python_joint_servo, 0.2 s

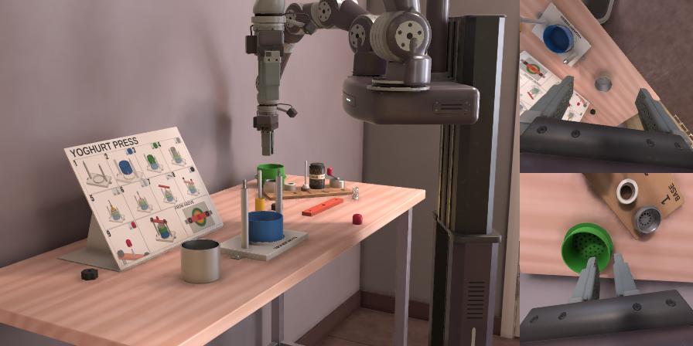R joints 55 65 17 62 1 36 -41, 339 -593 125, 0 1 -100, 26 97 1, 25. L joints 10 7 5 131 0 37 -3, 335 236 389, 0 0 -100, -13 99 0, 94. Torso joints 937. Base. Camera 333 1658 506, 1 -98 -20, -100 -1 0
right.servo_j([0.968, 1.143, 0.305, 1.079, 0.009, 0.621, -0.716])
right.gripper.move(0.025)
left.servo_j([0.178, 0.126, 0.079, 2.286, 0.000, 0.650, -0.046])
left.gripper.move(0.094)
torso.move(0.937)
base.move(0.000, 0.000, 0.000)

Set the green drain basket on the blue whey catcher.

right.servo_j([0.970, 1.173, 0.305, 1.057, 0.004, 0.605, -0.713])
left.servo_j([0.179, 0.126, 0.079, 2.286, -0.002, 0.650, -0.046])
